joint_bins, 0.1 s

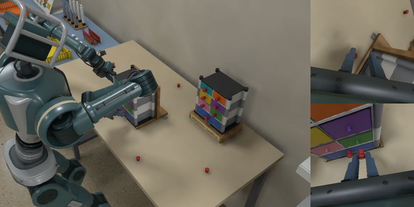R joints 104 9 -124 135 -137 88 -40, 365 -47 86, 70 -2 -72, -6 -100 -3, 17. L joints 105 56 -123 121 -123 42 -71, 480 179 90, 51 -28 -81, 34 -80 49, 31. Torso joints 399. Base. Camera -166 -988 1088, 46 59 -66, 80 -61 2

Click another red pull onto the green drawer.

128 127 127 127 127 129 127 0 128 128 128 128 128 128 128 73 128 128 128 128
